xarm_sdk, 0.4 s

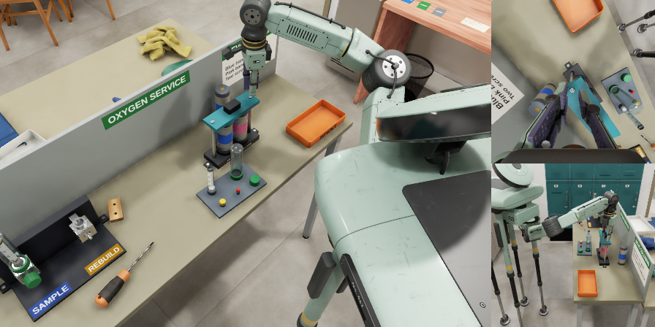R 698 165 215, 0 0 -100, -100 5 0, 18. Base. Camera -168 407 961, 61 -16 -78, -23 -97 3
arm.set_servo_cartesian([698.0, 165.4, 214.6, 179.8, 0.1, -92.8])
arm.set_gripper_position(131)
base.move(0.0, 0.0, 0.0)

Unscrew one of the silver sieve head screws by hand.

arm.set_servo_cartesian([698.0, 167.2, 210.8, 179.9, 0.2, -95.4])
